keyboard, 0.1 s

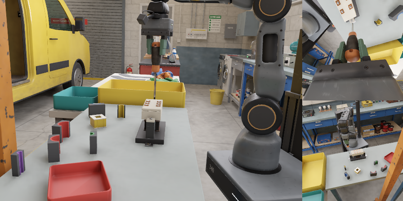R 19 37 909, 0 100 -1, -95 0 30, 31. Base. Camera 298, 1 22 97, 100 -4 0

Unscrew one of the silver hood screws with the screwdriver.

> f1 s3 e4 x31
